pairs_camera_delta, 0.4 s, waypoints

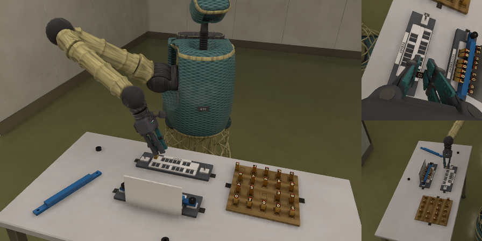R -86 110 1265, 40 85 33, -26 46 -85, 18. Base. Camera 1703, 2 -87 -49

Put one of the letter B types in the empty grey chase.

position x=-12 y=+14 z=+12 rotation rx=+0.2 ry=-0.2 rz=+0.4 grip=-17 | base forward=+0 left=+0 turn_left=+0.0
